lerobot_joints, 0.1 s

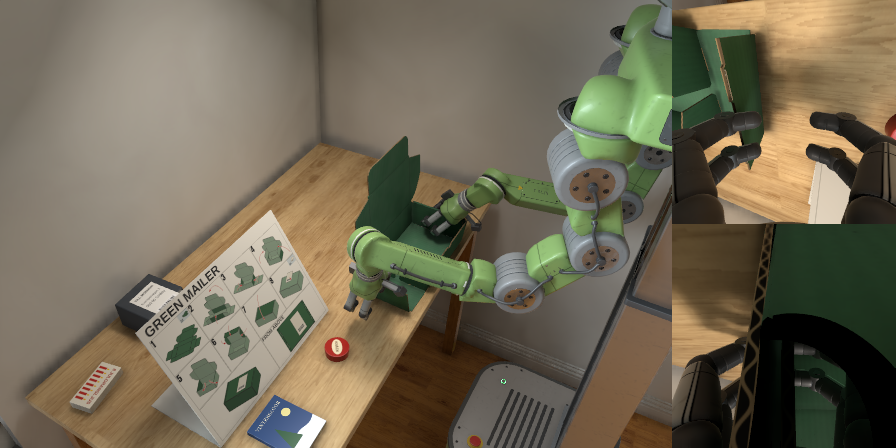R joints -21 -34 30 101 143 72 94, 461 -115 25, 64 -2 -77, 0 100 -3, 6, tips 18 -11 128, 18 11 127, -18 10 128, -18 -12 128. L joints 24 -20 50 77 153 132 25, 450 267 58, 17 -31 -94, 1 95 -31, 44, tips 19 31 131, 18 -29 129, -18 -31 130, -18 31 131. Torso joints 717. Base. Camera 6 1088 1042, 42 -65 -63, -84 -54 -1
{"right_j1.pos": -21.2, "right_j2.pos": -34.0, "right_j3.pos": 30.4, "right_j4.pos": 100.9, "right_j5.pos": 143.5, "right_j6.pos": 71.8, "right_j7.pos": 93.8, "right_grip.pos": 4, "right_thumb_x.pos": 18.4, "right_thumb_y.pos": -11.0, "right_thumb_z.pos": 128.1, "right_index_x.pos": 18.4, "right_index_y.pos": 10.5, "right_index_z.pos": 127.4, "right_middle_x.pos": -18.4, "right_middle_y.pos": 9.7, "right_middle_z.pos": 127.6, "right_ring_x.pos": -18.4, "right_ring_y.pos": -11.8, "right_ring_z.pos": 128.1, "left_j1.pos": 23.7, "left_j2.pos": -20.0, "left_j3.pos": 50.3, "left_j4.pos": 76.7, "left_j5.pos": 152.7, "left_j6.pos": 131.8, "left_j7.pos": 24.9, "left_grip.pos": 35, "left_thumb_x.pos": 18.7, "left_thumb_y.pos": 31.1, "left_thumb_z.pos": 130.7, "left_index_x.pos": 18.4, "left_index_y.pos": -28.8, "left_index_z.pos": 129.5, "left_middle_x.pos": -18.4, "left_middle_y.pos": -30.7, "left_middle_z.pos": 130.5, "left_ring_x.pos": -18.4, "left_ring_y.pos": 31.1, "left_ring_z.pos": 130.7, "t1.pos": 717.0, "forward.pos": 0.0, "left.pos": 0.0, "turn_left.pos": 0.0}

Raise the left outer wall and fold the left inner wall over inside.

{"right_j1.pos": -22.2, "right_j2.pos": -33.9, "right_j3.pos": 27.1, "right_j4.pos": 99.8, "right_j5.pos": 142.0, "right_j6.pos": 64.1, "right_j7.pos": 100.4, "right_grip.pos": 0, "right_thumb_x.pos": 18.4, "right_thumb_y.pos": -8.0, "right_thumb_z.pos": 127.0, "right_index_x.pos": 18.4, "right_index_y.pos": 7.6, "right_index_z.pos": 126.5, "right_middle_x.pos": -18.4, "right_middle_y.pos": 5.6, "right_middle_z.pos": 126.4, "right_ring_x.pos": -18.4, "right_ring_y.pos": -5.3, "right_ring_z.pos": 125.7, "left_j1.pos": 19.3, "left_j2.pos": -22.2, "left_j3.pos": 48.6, "left_j4.pos": 81.0, "left_j5.pos": 155.1, "left_j6.pos": 128.1, "left_j7.pos": 31.8, "left_grip.pos": 36, "left_thumb_x.pos": 18.7, "left_thumb_y.pos": 30.5, "left_thumb_z.pos": 131.0, "left_index_x.pos": 18.4, "left_index_y.pos": -31.3, "left_index_z.pos": 131.0, "left_middle_x.pos": -18.4, "left_middle_y.pos": -30.0, "left_middle_z.pos": 130.4, "left_ring_x.pos": -18.4, "left_ring_y.pos": 31.3, "left_ring_z.pos": 130.7, "t1.pos": 715.6, "forward.pos": 0.0, "left.pos": 0.1, "turn_left.pos": 0.0}
